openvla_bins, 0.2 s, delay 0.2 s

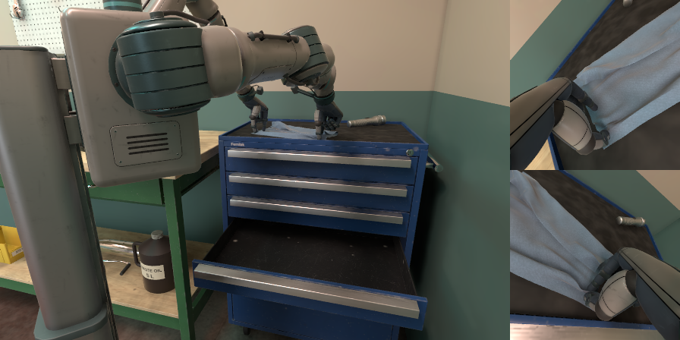R 228 -115 1024, -9 95 29, 60 -18 78, 0, tips 15 32 120, 18 46 118, 7 32 70, -8 29 64, -17 31 56. L 19 -162 1175, 1 96 28, -59 23 -77, 21, tips 15 -20 122, 16 -74 123, 6 -37 87, -9 -32 78, -19 -32 70. Camera 606, -2 -95 -30

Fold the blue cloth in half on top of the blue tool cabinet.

128 128 128 128 128 128 0 128 128 128 128 128 128 128 128 128 128 128 128 128 128 128 128 128 128 129 128 129 59 128 128 128 127 127 128 128 128 128 128 128 128 128 128 128
